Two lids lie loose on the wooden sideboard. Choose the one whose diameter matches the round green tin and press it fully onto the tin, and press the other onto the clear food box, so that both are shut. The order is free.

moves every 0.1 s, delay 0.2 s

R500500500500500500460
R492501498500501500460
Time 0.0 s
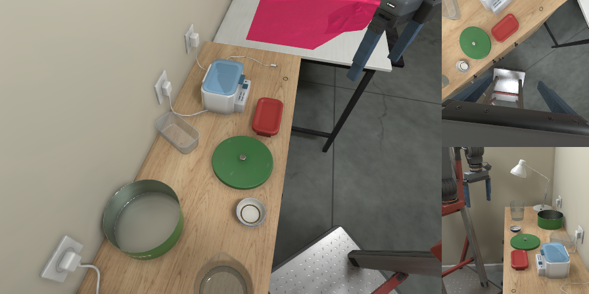C555 R589597375500600500586501551128e629493283

R481504496500503500460
R468512494500506500500
R459522493500510500500
R454530492500512501460
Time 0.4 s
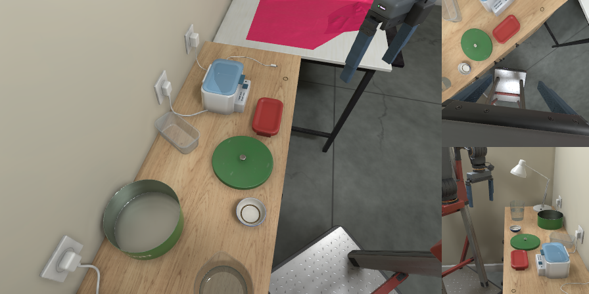C555 R582600374500600500588500547116e627493285

R456535491500514501460
R459538492500515501462
R460540493500516501500
R461542493501516501500
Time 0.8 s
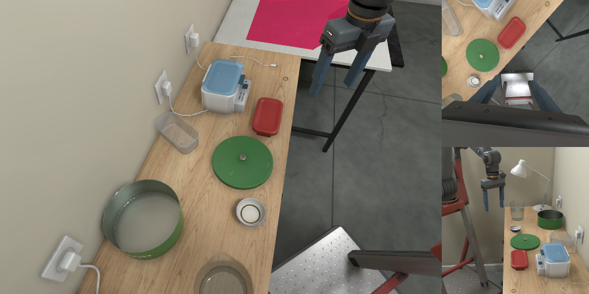C555 R563614370501600500596500528088e618496294

R462542493501516501500
R462542493500516501500
R462542493500516501500
R462542493500516501500
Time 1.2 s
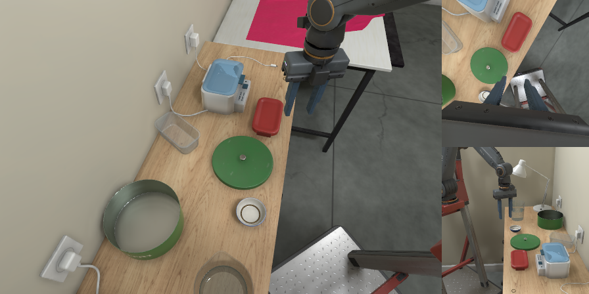C555 R547632367501600500600499505050e606501303

R461541493501515501500
R460540493501513501500
R459538492500511501500
R463531493500508501500
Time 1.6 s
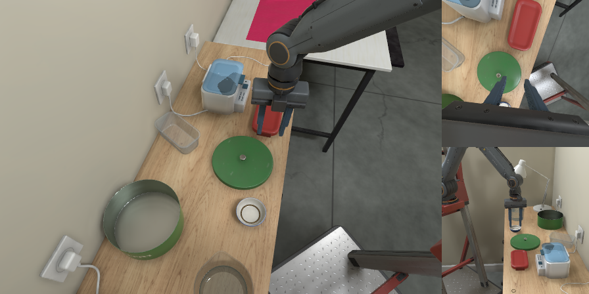C555 R532647364501600500599499485050e594507309

R470521494500504501500
R481511496
R491504499
hold
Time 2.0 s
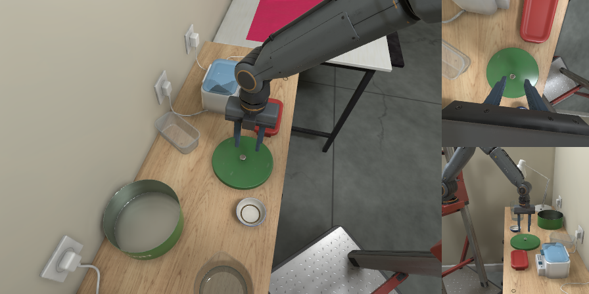C555 R518659360501600500597499475050e581516314

hold
R501500500
hold
hold
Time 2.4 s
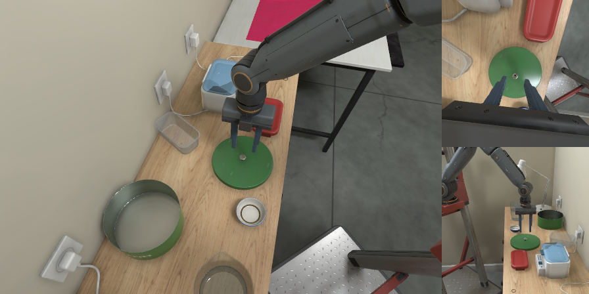C555 R517659360500600500597500476050e579517314

R500502500
R500512500
R500524499
R500531498
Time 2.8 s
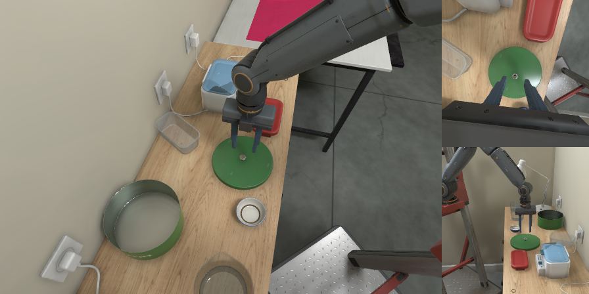C555 R517661360500600500597500476050e578517315

R500532498
R500526500
R500517500
R500508500
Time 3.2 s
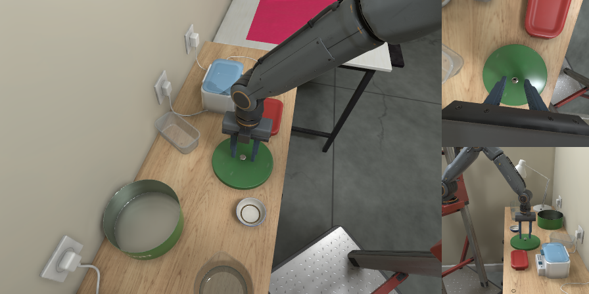C555 R517674360500600500597500476050e573524319

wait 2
R500501500500500500460
R500501500500500500460
R500501500500500500460
hold
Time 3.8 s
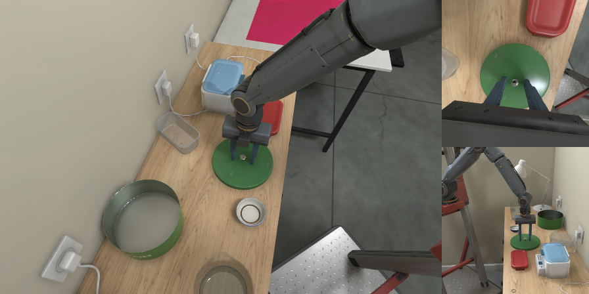C555 R517676360500600500597500476050e572525319

R500501500500500500460
R501501500500500500478
hold
hold
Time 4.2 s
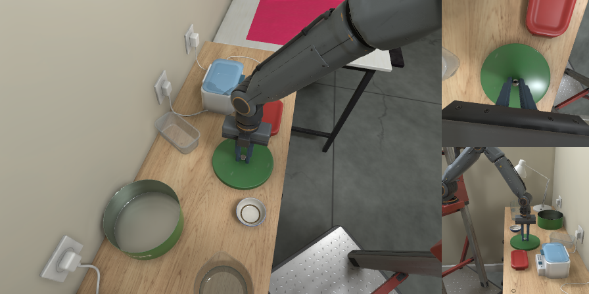C555 R517676360500600500597500476020e572525319

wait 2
R497490499
R493478496
R482466491
R472462486
R463463482
R460467480
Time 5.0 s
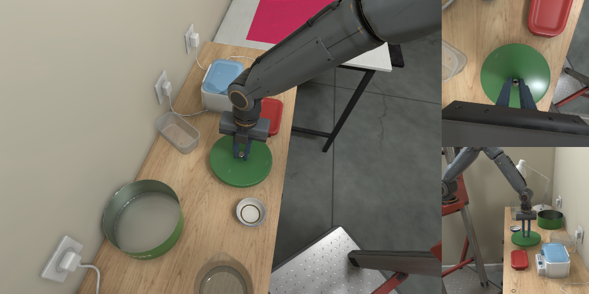C555 R514668358500600500597500475020e574521316

R457472479
R456475479
R454479478
R454483477
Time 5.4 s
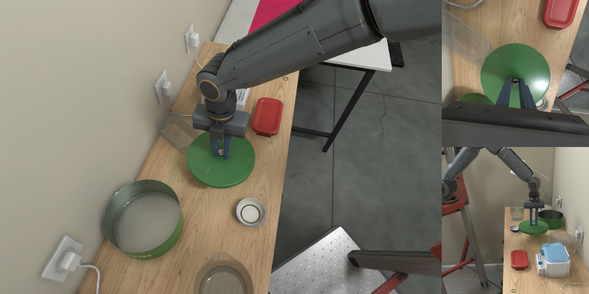C555 R497654349500600500597500476020e571520309

R452488477
R453492477
R462497481
R473501487500501501500
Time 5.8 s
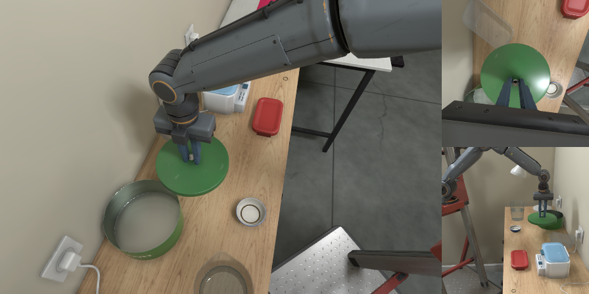C555 R475646338501600500597499476020e560527303

R487502494
hold
R500499500
hold
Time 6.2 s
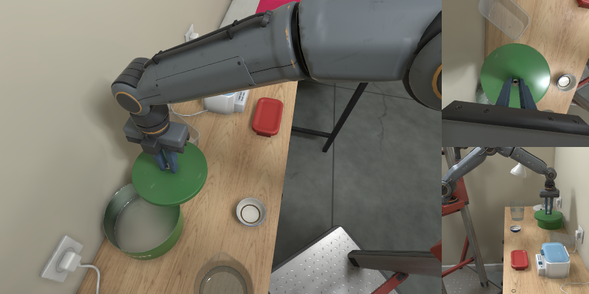C555 R465646333500600500597500475020e556531302

hold
R500499500
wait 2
R493500490
R486500479
R478501466
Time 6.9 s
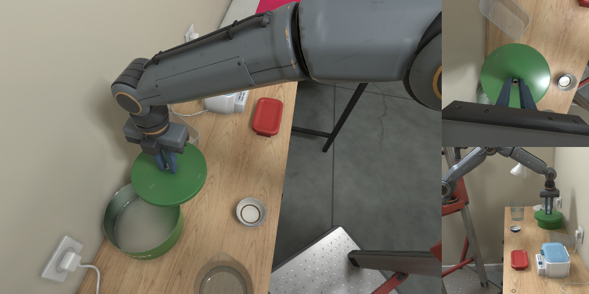C555 R464646332500600500597500475020e555532301

R474503459
R472506457
R474509462
R482512473
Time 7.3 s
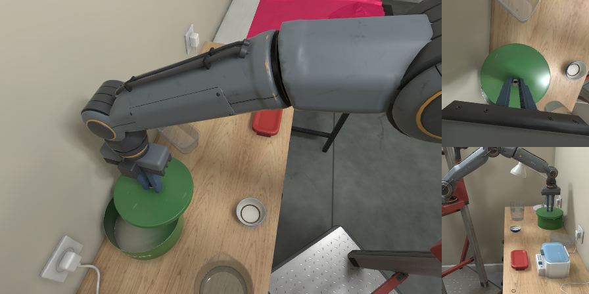C555 R454648316500600500597500475020e549537294

R490513485
R496513495
R499514498
R500513500
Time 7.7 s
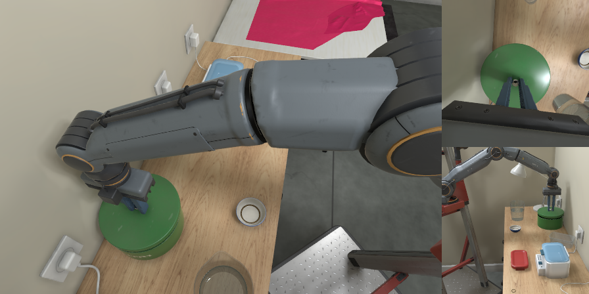C555 R449652308500600500597500475020e545541291

R500512500
hold
R500502500
hold
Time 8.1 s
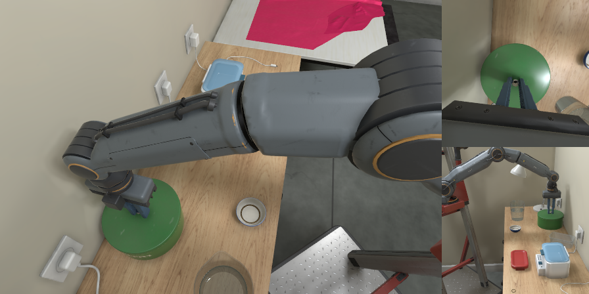C555 R449658308500600500597500475020e544544291

hold
R500507500
R500514500
R500519500
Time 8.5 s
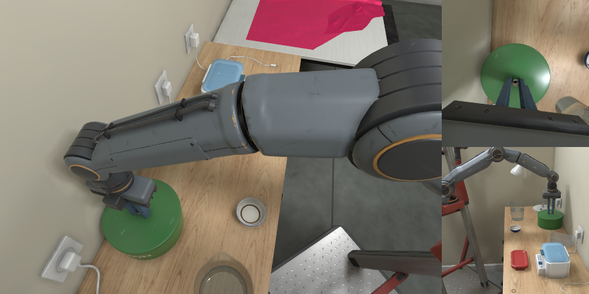C555 R449658308500600500597500475020e544544291

R500523500
R500524500
hold
R500518500
R500513500500500500512
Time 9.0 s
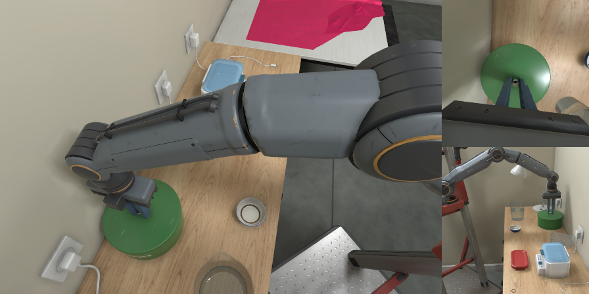C555 R449658308500600500597500475020e543544291

R500511500
hold
hold
hold
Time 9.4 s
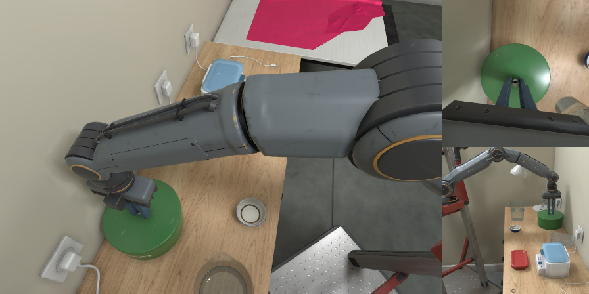C555 R449658308500600500597500475020e544544291

hold
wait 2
R502500500
R503488502500499500500
R506476514500495500500
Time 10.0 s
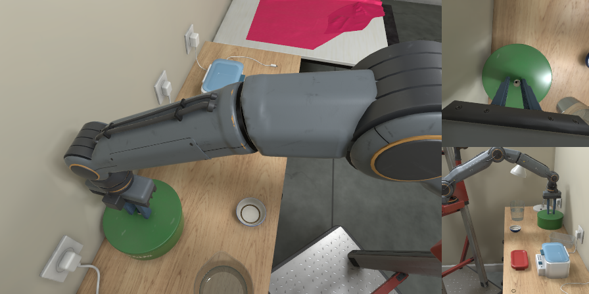C555 R448658308500600500597500475031e544544291

R510471528500490500482
R513480538500486500500
R514491540500483500500
R513499539501482499500
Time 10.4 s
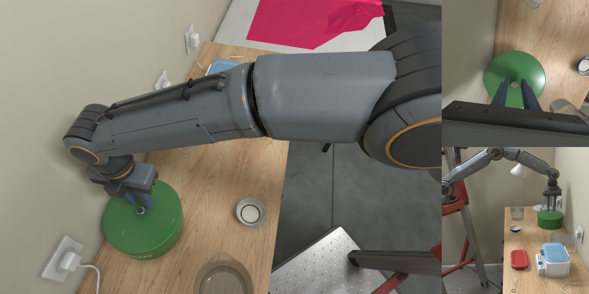C555 R451649316500600500599500485032e548539295

R513502537501482499500
R512503535500482500500
R512505535500481500500
R512505533500481500500
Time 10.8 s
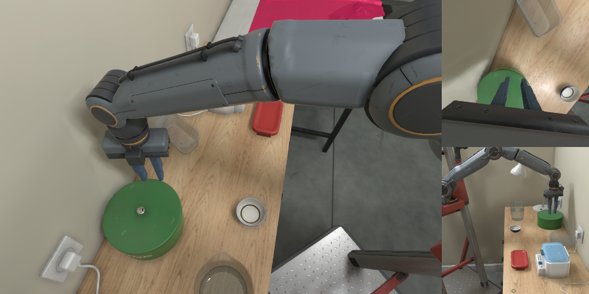C555 R457649332500600500599500511014e550539303

R511505532501482500500
R511506533501482500500
R511507534500482499500
R512508536500482499500
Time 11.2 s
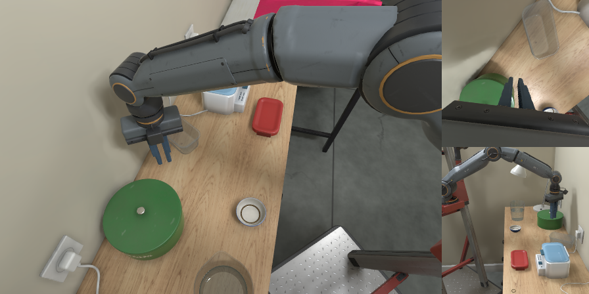C555 R461651346500600500592500538014e552540310

R512508537500482500500
R514509540500482500500
R515510542501483500500
R512509536501488500500
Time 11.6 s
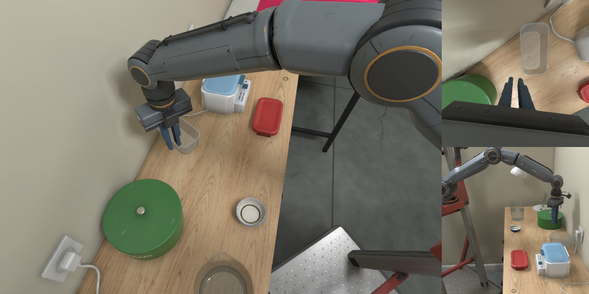C555 R466654362500600499579500561014e553545318

R509506526500493500500
R504504513
R502500505
hold
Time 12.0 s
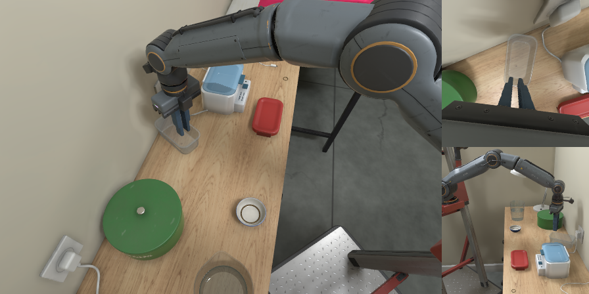C555 R471658375500600499568500573014e554548324

hold
hold
R499512500
R498526500
R499540500
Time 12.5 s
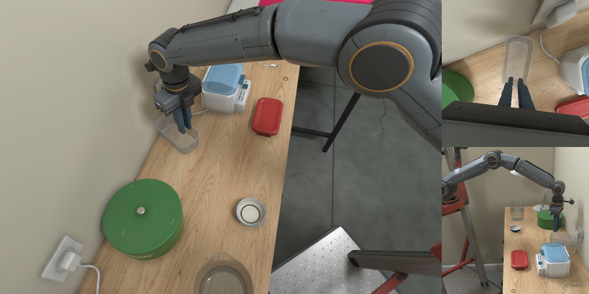C555 R471658376500600500568500573014e554549324

R501541499
R505531495
R509515491
R512504489
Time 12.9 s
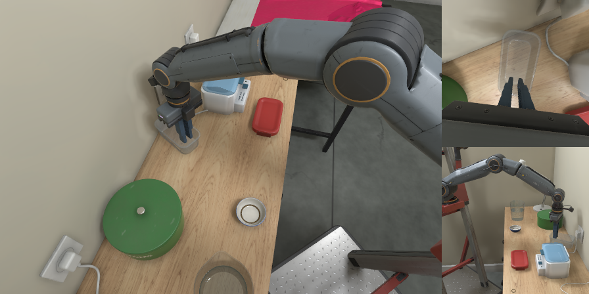C555 R471674376500600499568500573014e551556326

R513501488
R513499487
R512500488
R508500493
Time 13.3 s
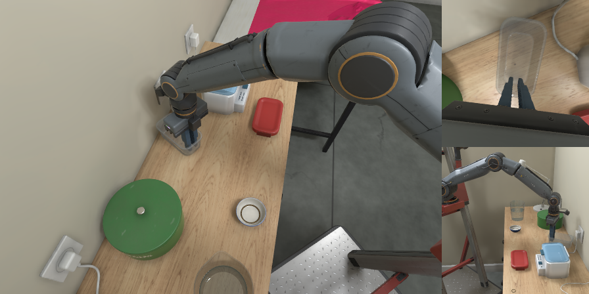C555 R476676371500600500568500573014e553549323

hold
hold
hold
R500488501
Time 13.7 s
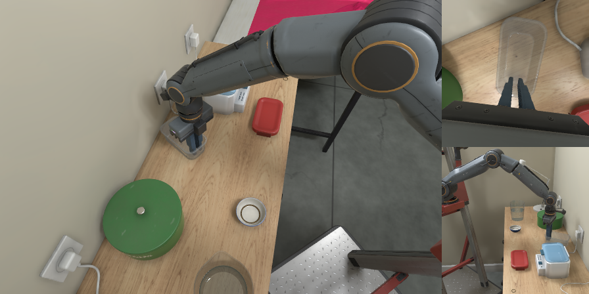C555 R479676368500600500568500573014e554547323

R500475501
R502460501
R507454504500501500540
R519455511500506500540
R530463518500511500540
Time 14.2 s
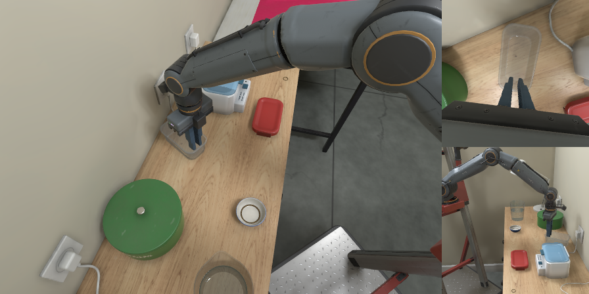C555 R479664369500600500568500573014e559539321

R536470521500515500540
R538475522500517499540
R537481522500519499540
R537485522500519500540
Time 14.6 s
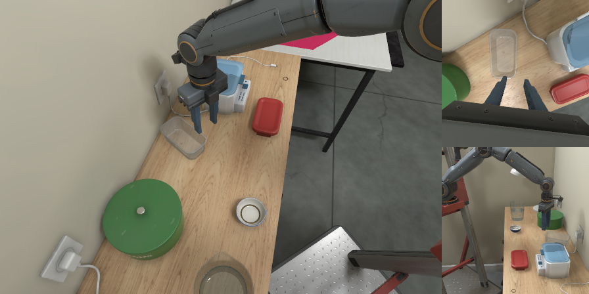C555 R492649376499600500580500560054e570528322

R536490522500518500540
R535493521500518499522
R535497521500519499500
R535499521500519500500
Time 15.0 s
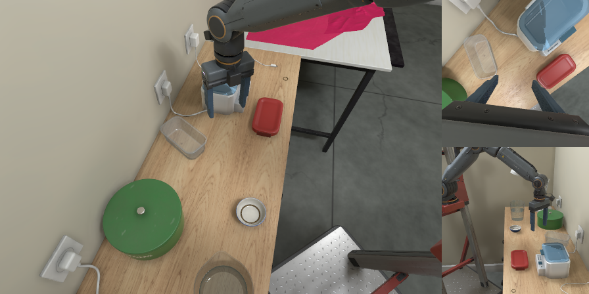C555 R507643386499600500593500536094e578523324

R536505521500518500500
R536509521500518500500
R536515522500519499500
R535521522500518499500
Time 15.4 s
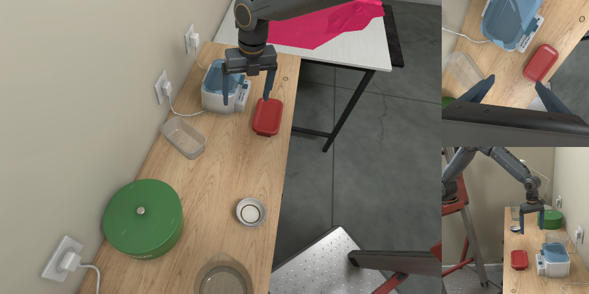C555 R520643394499600500599501512114e584521327

R534530520500517500500
R531534518500516500500
R523531514500511500500
R515524509501505500500
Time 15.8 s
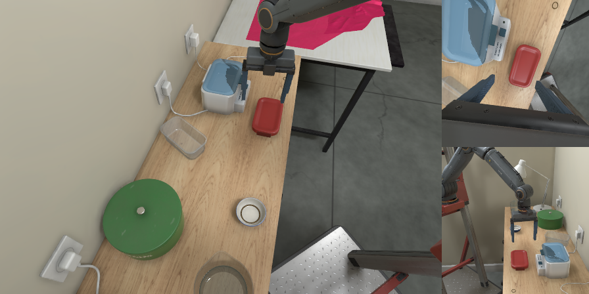C555 R537654404500600500598500482114e589525335

R507513504
hold
hold
hold
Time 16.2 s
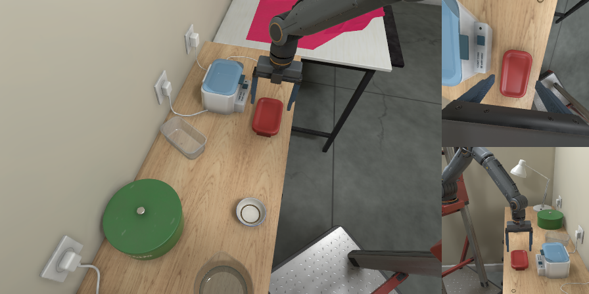C555 R542662408500600500597500475114e590527339

hold
R500511500
R499523500
R499530500
R499528500
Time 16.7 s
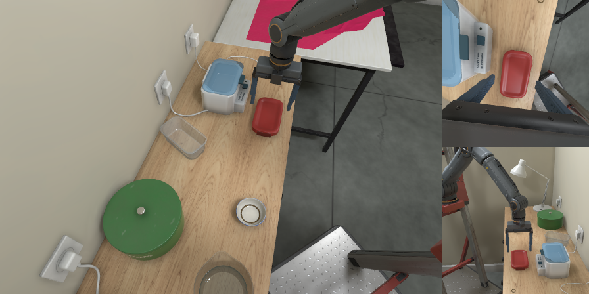C555 R542664408500600500597500475114e589528339

R500523500
R500516500
R500508501500500500500
hold
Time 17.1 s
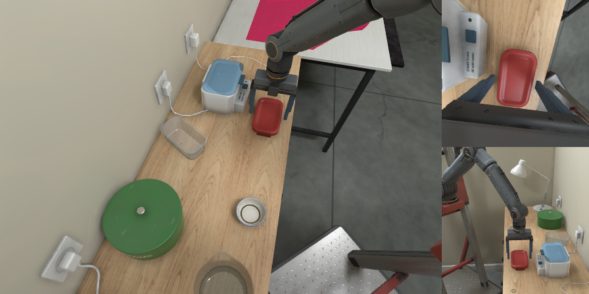C555 R542676408500600500597500475114e586534344

hold
R500499499500500500478
hold
R500500500
hold
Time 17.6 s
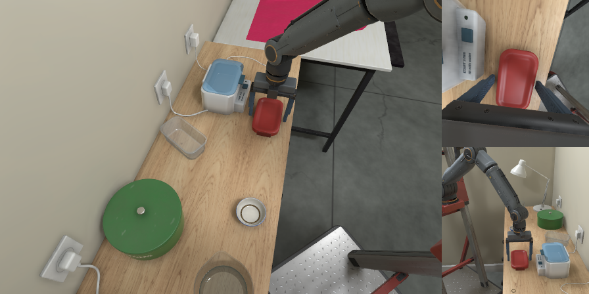C555 R542678408500600500597500475114e586535344

hold
hold
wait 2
R500489500
R499477500
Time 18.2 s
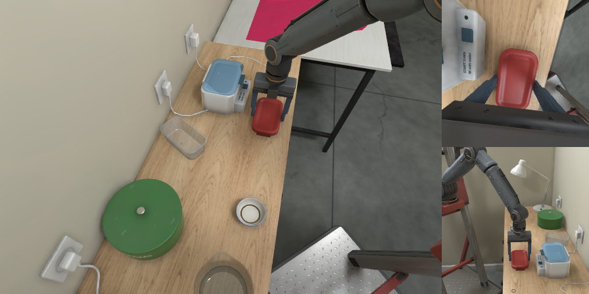C555 R542678408500600500597500475097e586535344

R497462499500498500500
R493454499500496500500
R488449498500491500500
R484451497500486500500
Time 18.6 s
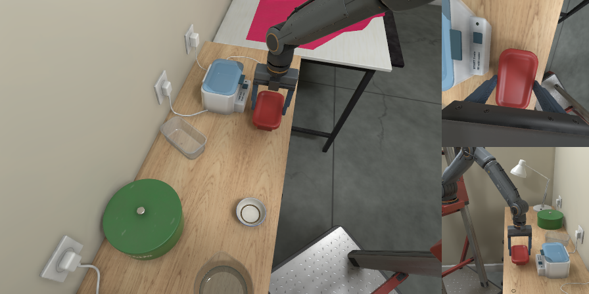C555 R541666408500600500597500477097e588530341

R479454496499484499500
R474458496499483499500
R469466496500482500500
R466472495500482500500
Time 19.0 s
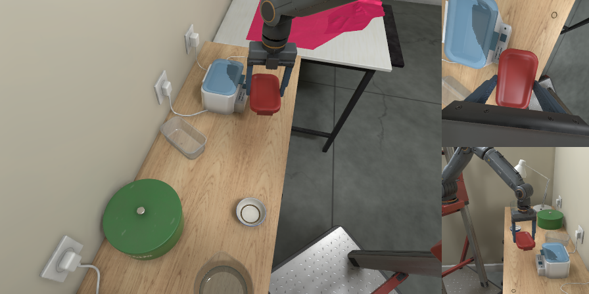C555 R533646406500600500600500497097e589523334

R463479494500482500500
R461485494500482500500
R460490494500482500500
R458496493500482500500
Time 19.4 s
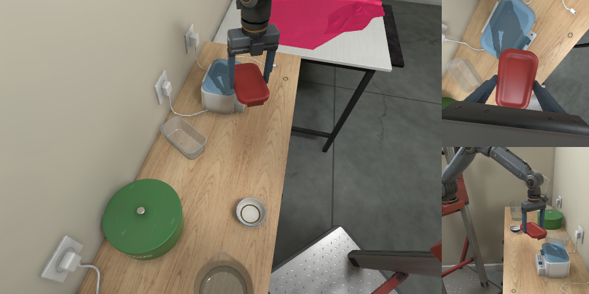C555 R518635404501600500597499524097e584524331

R457501493500483501500
R456505493500483501500
R455511493500482500500
R455517493500482500500
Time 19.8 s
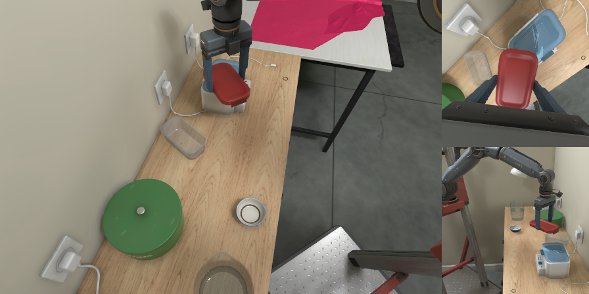C555 R498634400500600500586500551097e572533331

R456523493500484501500
R459526493500486501500
R468524495500491501500
R479518497500496501500
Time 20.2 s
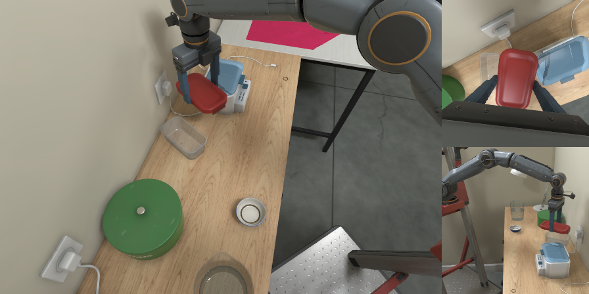C555 R479643397501600500571500571097e560549333

R490509499
R496503499
R499499500500500500500
R500499500
